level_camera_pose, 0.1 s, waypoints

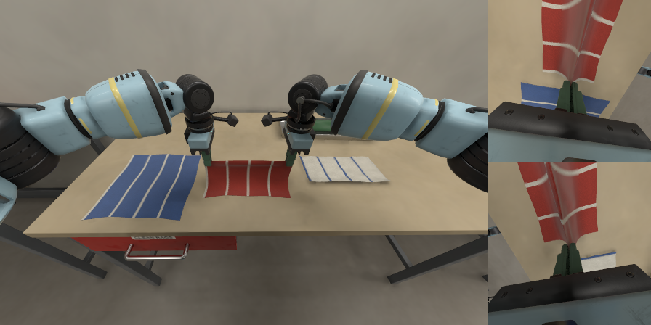R 142 346 375, -1 100 1, 0 -1 100, 2. L -113 346 376, 0 100 0, -1 0 -100, 3. Base. Head 0 43. Camera 1287, 0 68 73, 100 0 0
R535587344499600501500499600002 L472587344500600500499500400003 B500500500 E500500

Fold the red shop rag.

R535580346499600500499500600000 L472578346500600500500500400006 E500501
